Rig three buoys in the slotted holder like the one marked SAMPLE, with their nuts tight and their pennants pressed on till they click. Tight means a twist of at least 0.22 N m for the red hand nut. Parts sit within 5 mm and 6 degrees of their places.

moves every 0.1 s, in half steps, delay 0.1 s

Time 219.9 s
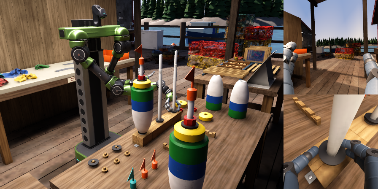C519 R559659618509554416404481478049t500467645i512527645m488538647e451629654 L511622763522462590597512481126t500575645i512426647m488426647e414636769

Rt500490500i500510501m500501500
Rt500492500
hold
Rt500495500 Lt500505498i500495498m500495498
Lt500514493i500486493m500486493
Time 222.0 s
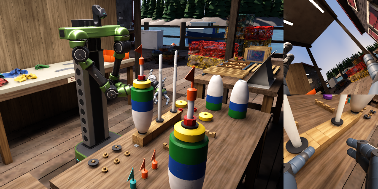C519 R529648625493541409403475496063t500459646i512539646m488540647e434641658 L544625736546430555579560511126t500577643i512420642m488420642e433649751

R348478461474528509500 L614516414567498545500t500511495i500493497m500493497
R348478459472530508500 L616514412567498545500
R349478457475528507500 L617514414569498546500
R348478456475528507500 L617514414570500545500
R348478456475528507500 L619514415570500542500
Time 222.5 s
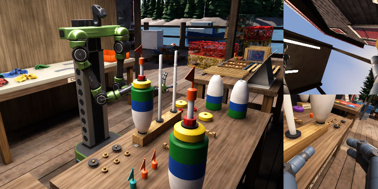C519 R495643616472522406407471521063t500459646i512539646m488540647e413650654 L572629716570431518555568548126t500588638i512413639m488413639e448653740

R348478456474530509500 L619514415570502542500
R351480456475530507500 L619512415571502540500
R349478457475530507500 L619512415571502540500
R349478457477530509500 L619512418572502539500
R348478459475530510500 L619512418572504536500
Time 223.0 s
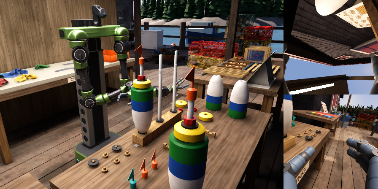C519 R461638606452503413416472546063t500459646i512539646m488540647e391654649 L600633695588455485537546581126t500588638i512413639m488413639e467653729

R350478460475528510500 L616514421572506536500
R348476461477528509500 L611516424569508533500
R347476463477528509500 L600514430565506532500
R349476464478530510500 L584512443554506526500
R349476467478530510500 L563508454543506521500
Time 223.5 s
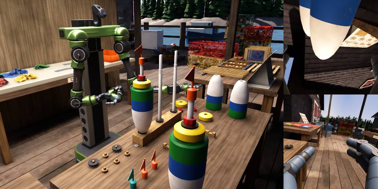C519 R427632597434485426430476567063t500459646i512539646m488540647e366651648 L625638678594491466534508593126t500588638i512413639m488413639e489647719

R347474469478528510500 L536506473525504514500
R346472473478528510500
R345472477481528510500
R350472481481528510500 L499498502
R363474487484526510500
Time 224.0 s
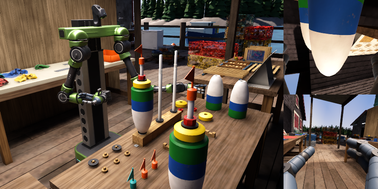C519 R392626591422469446448484584063t500459646i512539646m488540647e344642662 L629639675593500464536500593126t500588638i512413639m488413639e494644717

R379478493488522508500
R406482498492518506500
R431486501495514503500
R460494500497508503500
R482498500
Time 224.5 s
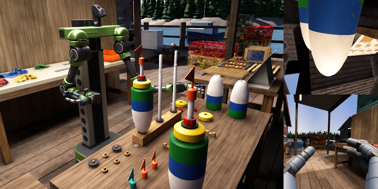C519 R372621591417462459461488591063t500459646i512539646m488540647e345635684 L629639675593500464536500593126t500588638i512413639m488413639e494644717

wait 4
R499500502 L499498502
L500498503
hold
R499500502
hold
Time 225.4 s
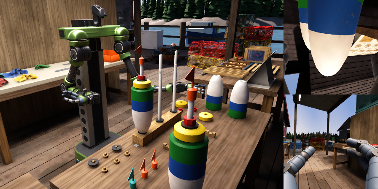C519 R372622591417462459461487591063t500459646i512539646m488540647e345635684 L630639675593500464536500593126t500588638i512413639m488413639e494644717

hold
L517508493
L537520487t500495503i500505503m500505503
L558530479t500494504i500506504m500506504
L566536475
L565536474t500495503i500505503m500505503
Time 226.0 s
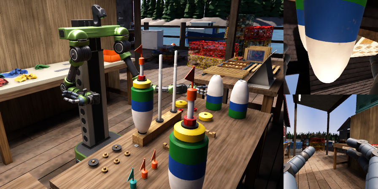C519 R372622591417462459461487591063t500459646i512539646m488540647e344635684 L637643673593500464536500593126t500584640i512417641m488417641e503639713

L558532479t500495503i500506503m500506503
L547524482t500495503i500505503m500505503
L536518486t500495503i500505503m500505503
L521510491t500495502i500504502m500504502
Lt500494501i500505501m500505501
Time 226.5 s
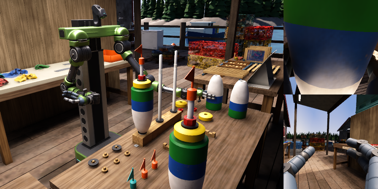C519 R372622591417462459461487591063t500459646i512539646m488540647e344635684 L649649668593500464536500593126t500577645i512423645m488424645e515628707

Lt500494502i500504501m500504501
Lt500484505i500512504m500512504
Lt500473507i500520506m500520506
L497494500t500470507i500523506m500523506
L497468500t500469505i500526505m500525505
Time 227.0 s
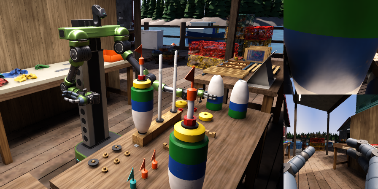C519 R372622591417462459461487591063t500459646i512539646m488540647e344635684 L650650668593500464536500593125t500571646i512429647m488429647e515628707

L496436499498500499500t500468504i500525505m500524505
L489412491486498498500i500523505
L476408482470498498500t500469505
L458402469449496498500
L446394461436496498500
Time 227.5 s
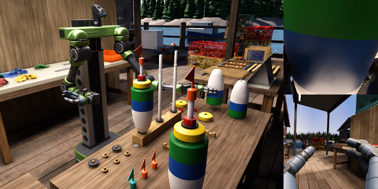C519 R372622591417462460461487591063t500459646i512539646m488540647e344635684 L646633665594494466534515593122t500570646i512431647m488431647e511632707

L439388455426496500500
L436384455423496500500
L431382454421498503500
L430380455422500504500
L429378457424502506500
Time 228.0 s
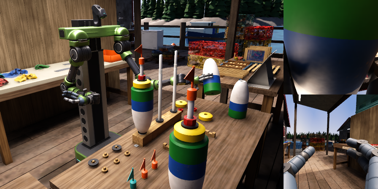C519 R372622591417462459461487591063t500459646i512539646m488540647e344635684 L632607655595478478531566568122t500570646i512431647m488431647e505634702

L429376460423504507500
L428374461424506508500
L425374461424506508500
L424372463424508508500
L424374463423508510500
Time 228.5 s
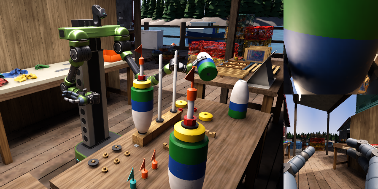C519 R372622591417462459461487591063t500459646i512539646m488540647e344635684 L615579646596474489527595517122t500570646i512431647m488431647e505630694

L422370465424510511500
L422370465424510511500
L421370466426510512500
L418372466424512514500
L415372464424512514500
